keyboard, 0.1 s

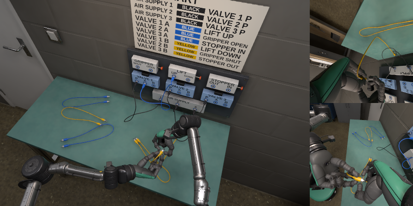R 26 877 381, -8 86 -50, -69 31 65, 12, tips 18 27 106, 18 66 107, 7 43 71, -10 41 61, -21 40 55. L 9 869 367, 67 -11 73, -49 -80 34, 3, tips 15 -36 124, 24 -51 126, 6 -57 126, -10 -42 56, -22 -42 51. Base. Camera 1104, -1 80 59, 100 1 0

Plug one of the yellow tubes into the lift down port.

R> d1 w1 x1 middle 1 1 1 little -1 0 1 L> x3
